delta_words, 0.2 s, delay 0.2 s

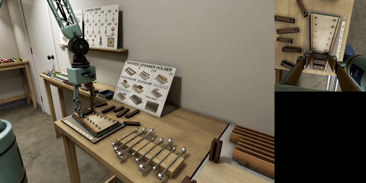R -282 415 848, 1 100 -1, -66 0 -75, 68. Base. Camera 481, 0 34 94, 100 1 0

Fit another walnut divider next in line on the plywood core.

R down 4 tipaway 0 close 10 B500500500
